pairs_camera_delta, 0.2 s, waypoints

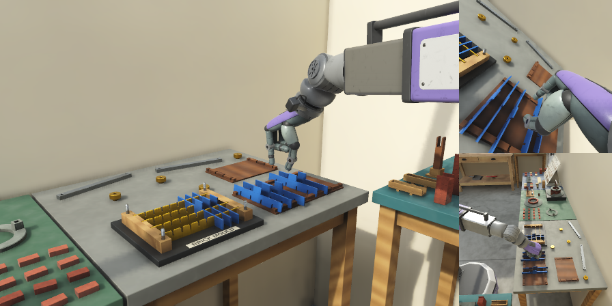R 113 20 889, 1 96 27, -63 -20 75, 17, tips 15 22 122, 15 72 123, 6 36 86, -8 32 78, -19 32 70. Base. Camera 337, -1 -96 -27

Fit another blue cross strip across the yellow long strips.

position x=+30 y=-4 z=+25 rotation rx=-0.1 ry=+0.5 rz=+0.7 grip=+1 thumb thumb_x=+0 thumb_y=+0 thumb_z=+0 index index_x=+0 index_y=-1 index_z=+0 middle middle_x=+0 middle_y=+0 middle_z=+0 ring ring_x=+0 ring_y=+0 ring_z=+0 little little_x=+1 little_y=+0 little_z=-1 | base forward=+0 left=+0 turn_left=+0.0
